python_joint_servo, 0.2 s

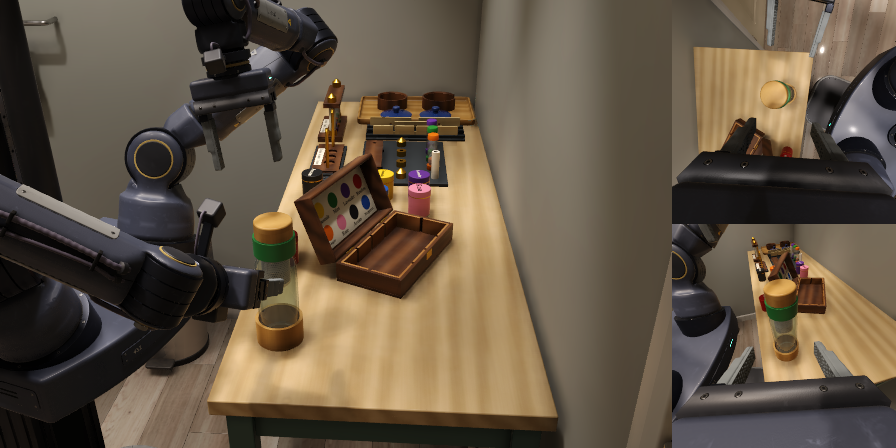R joints 41 26 41 112 28 58 67, 389 -86 175, -8 87 -49, 100 9 0, 85. L joints 22 46 108 105 -56 105 -167, 329 53 295, 21 -12 -97, -94 -30 -17, 78. Torso joints 513. Base. Camera 813 -777 672, -34 82 -46, 93 37 -2
right.servo_j([0.708, 0.451, 0.719, 1.956, 0.484, 1.010, 1.174])
right.gripper.move(0.085)
left.servo_j([0.389, 0.797, 1.884, 1.827, -0.969, 1.831, -2.912])
left.gripper.move(0.078)
torso.move(0.513)
base.move(0.000, 0.000, 0.000)

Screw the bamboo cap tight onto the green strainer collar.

right.servo_j([0.689, 0.411, 0.712, 1.947, 0.461, 1.024, 1.215])
left.servo_j([0.387, 0.798, 1.881, 1.825, -0.967, 1.833, -2.912])
